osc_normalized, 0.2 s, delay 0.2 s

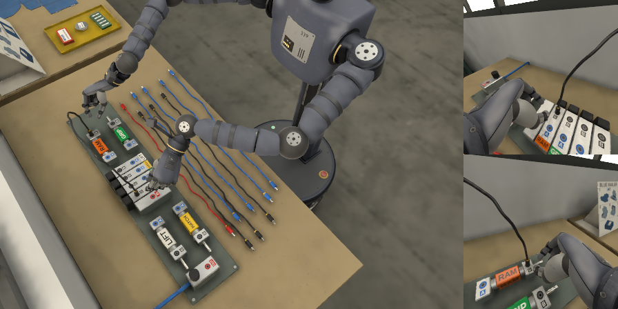R 756 -321 112, 45 33 -83, 69 -71 9, 5, tips 15 33 124, 15 62 125, 7 44 64, -10 42 58, -22 41 52. L 754 36 123, 48 -30 -83, -64 -76 -9, 7, tips 16 -32 124, 15 -64 126, 7 -44 66, -10 -42 58, -22 -40 53. Base. Camera 906 605 1155, -35 -40 -85, -78 63 2

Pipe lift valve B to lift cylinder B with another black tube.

[-0.248, -0.001, 0.074, -0.172, 0.075, 0.093, 0.86, 0.000, 0.000, 0.000, 0.000, 0.000, 0.000, 0.000, 0.000, 0.000, 0.000, 0.000, 0.000, 0.004, -0.006, 0.010, -0.233, 0.159, 0.058, 0.173, 0.075, -0.100, 0.86, 0.000, 0.000, 0.000, 0.000, 0.000, 0.000, 0.000, 0.005, 0.008, 0.000, 0.000, 0.009, -0.002, 0.004, 0.007, 0.000, 0.000, 0.000]
